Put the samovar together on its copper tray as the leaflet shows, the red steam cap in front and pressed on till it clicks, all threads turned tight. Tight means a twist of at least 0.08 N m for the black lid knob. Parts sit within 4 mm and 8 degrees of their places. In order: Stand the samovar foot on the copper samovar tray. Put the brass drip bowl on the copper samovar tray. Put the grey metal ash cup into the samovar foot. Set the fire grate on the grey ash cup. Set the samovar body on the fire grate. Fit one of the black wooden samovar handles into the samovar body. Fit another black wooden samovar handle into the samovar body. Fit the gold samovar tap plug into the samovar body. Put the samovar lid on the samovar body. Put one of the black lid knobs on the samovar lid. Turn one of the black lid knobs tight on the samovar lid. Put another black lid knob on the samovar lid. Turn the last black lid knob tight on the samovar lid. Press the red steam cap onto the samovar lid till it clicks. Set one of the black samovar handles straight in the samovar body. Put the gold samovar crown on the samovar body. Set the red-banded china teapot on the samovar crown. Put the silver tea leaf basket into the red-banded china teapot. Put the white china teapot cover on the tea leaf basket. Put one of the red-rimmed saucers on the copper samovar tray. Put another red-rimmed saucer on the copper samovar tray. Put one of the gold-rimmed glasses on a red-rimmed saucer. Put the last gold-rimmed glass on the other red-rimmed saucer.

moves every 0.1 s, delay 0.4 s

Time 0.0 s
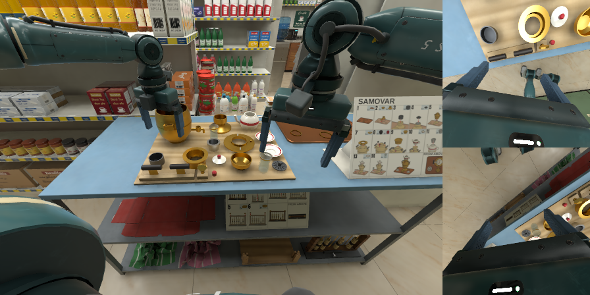C536 R537558318500600499408500540110e594514271 L456568362500600500592500460110e405507308 E523537

hold
R500498500 L500498500
R500492500e500492500 L500492500e500492500
R500484500e500484500 L500484500e500484500
R500478500e500478500 L500477500e500478500
R500474500e499476500 L500474500e500477499
R500474500e499476500 L500474500e501477499
R500477500e500479500 L500477500e500479500
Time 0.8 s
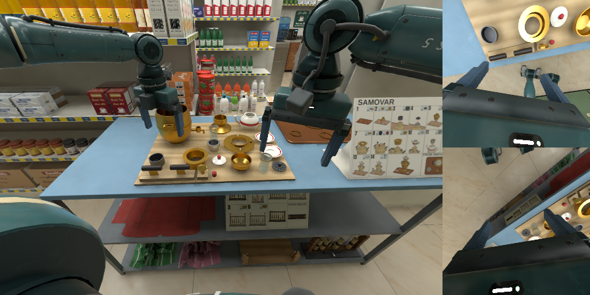C536 R537558318500600499408500540110e594515271 L456568362500600499592500460110e405508308 E523537

R500479500e500479500 L500480500e500479500
R500479500e500479500 L500480500e500479500
R500480500e500479500 L500480500e500479500
R500480500e500479500 L500479500e500479500
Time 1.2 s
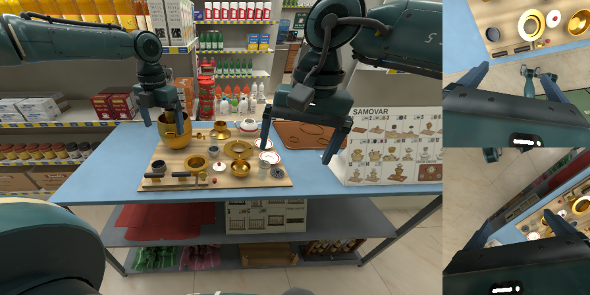C536 R537557318500600499408500540110e594514271 L456566362500600500592500460110e405507308 E523537

R500480500e500479500 L500479500e500479500
R500481500e500480500 L500481500e500480500
R500486500e501483501 L500486500e499482501
R500493500e501490501 L500494500e499489501
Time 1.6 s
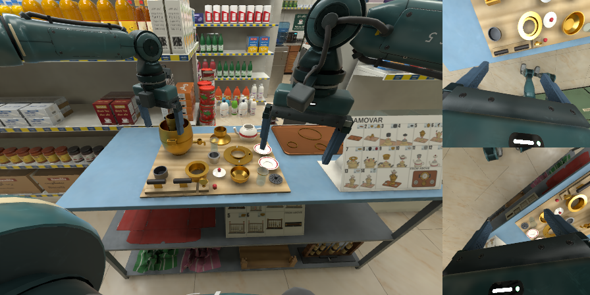C536 R537557318500600499408500540110e594514271 L456567362500600500592500460110e405507308 E523537

hold
hold
L500499500
hold
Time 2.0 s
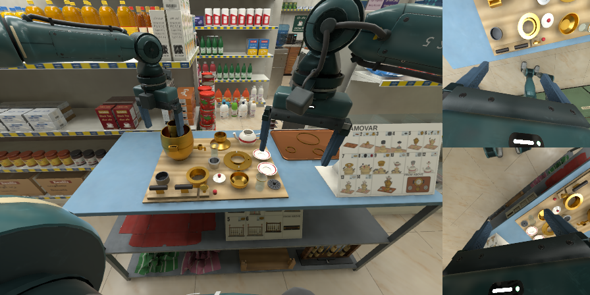C536 R537558318500600499408500540110e594515271 L456568362500600500592500460110e405507308 E523537

hold
B500499503
B501497508
B501495515
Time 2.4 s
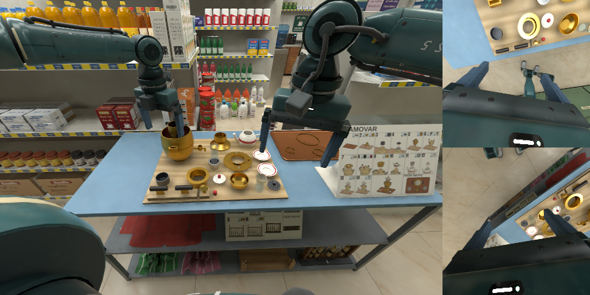C536 R537559318500600499408500540110e594514271 L456569362500600500592500460110e405507308 E523537

B502492522
B502490528
B503488534
B504486540
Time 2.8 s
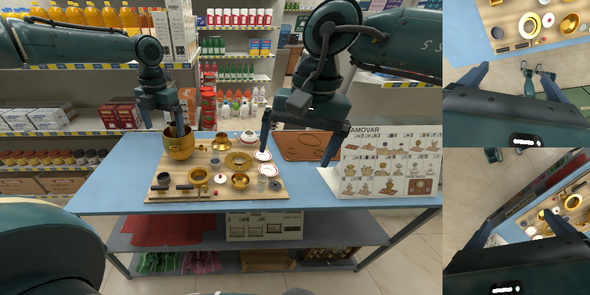C536 R537558318500600499408500540110e594514270 L456568362500600500592500460110e405507309 E523537

B504483547
B505482552
B505480557
B506478562
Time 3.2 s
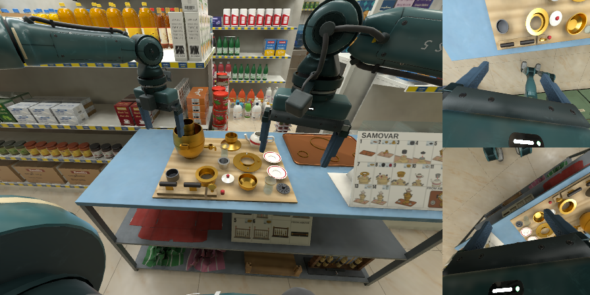C536 R537558318500600499408500540110e594514271 L456568362500600500592500460110e404507308 E523537

B506477567
B507476571
B508474574
B508473577
